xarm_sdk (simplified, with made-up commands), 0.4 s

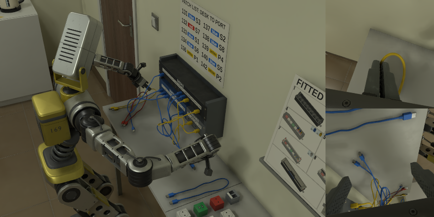R 414 -389 186, 1 53 -85, -100 3 0, 100. L 563 386 73, 61 2 -79, 8 -100 4, 4. Base. Camera -209 -1341 1245, 37 73 -57, 89 -45 0
right.set_servo_cartesian([413.6, -388.6, 185.8, -180.0, 32.0, -91.5])
right.set_gripper_position(776)
left.set_servo_cartesian([562.6, 385.6, 73.4, 177.0, -37.3, 6.4])
left.set_gripper_position(27)
base.move(0.0, 0.0, 0.0)

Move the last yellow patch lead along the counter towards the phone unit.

right.set_servo_cartesian([413.6, -388.7, 185.7, -180.0, 32.0, -91.5])
left.set_servo_cartesian([548.6, 379.4, 150.0, 183.3, -47.3, 11.1])
left.set_gripper_position(0)
